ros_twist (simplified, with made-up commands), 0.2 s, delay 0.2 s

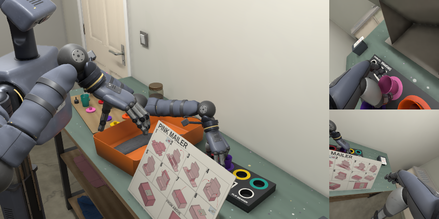R 459 -200 1321, 0 0 -100, 97 26 0, 96, tips 15 -12 123, 21 106 124, 4 106 125, -13 107 122, -28 104 102. L 654 197 958, 0 -2 -100, -61 80 -1, 40, tips 15 -18 124, 24 -73 125, 6 -73 125, -10 -43 56, -22 -42 50. Base. Camera 796 -971 1783, -25 86 -44, 96 27 -2

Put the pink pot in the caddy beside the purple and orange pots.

right_twist: {linear: {x: 0.000, y: 0.000, z: 0.000}, angular: {x: 0.00, y: 0.00, z: 0.00}}
right_gripper: {position: 0.096}
right_thumb: {thumb_x: 0.000, thumb_y: 0.000, thumb_z: 0.000}
right_index: {index_x: 0.000, index_y: 0.000, index_z: 0.000}
right_middle: {middle_x: 0.000, middle_y: 0.000, middle_z: 0.000}
right_ring: {ring_x: 0.000, ring_y: 0.000, ring_z: 0.000}
right_little: {little_x: 0.000, little_y: 0.000, little_z: 0.000}
left_twist: {linear: {x: -0.005, y: 0.000, z: -0.002}, angular: {x: 0.00, y: 0.00, z: 0.00}}
left_gripper: {position: 0.025}
left_thumb: {thumb_x: 0.000, thumb_y: 0.000, thumb_z: 0.000}
left_index: {index_x: 0.000, index_y: 0.000, index_z: 0.000}
left_middle: {middle_x: 0.000, middle_y: 0.000, middle_z: 0.000}
left_ring: {ring_x: 0.000, ring_y: 0.000, ring_z: 0.000}
left_little: {little_x: 0.000, little_y: 0.000, little_z: 0.000}
cmd_vel: {linear: {x: 0.000, y: 0.000}, angular: {z: 0.00}}
